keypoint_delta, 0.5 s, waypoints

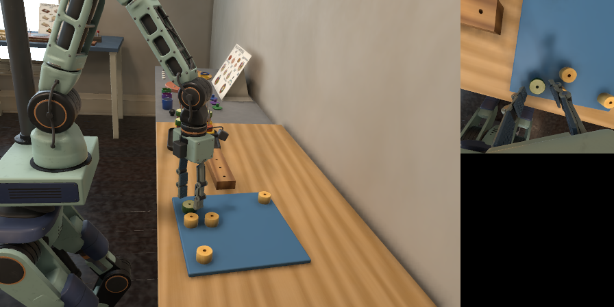R -59 519 840, 0 100 0, 68 0 -73, 56. Base. Camera 578, 4 42 91, 100 -9 0

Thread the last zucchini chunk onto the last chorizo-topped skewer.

R500518500500500500500500500 B500500500
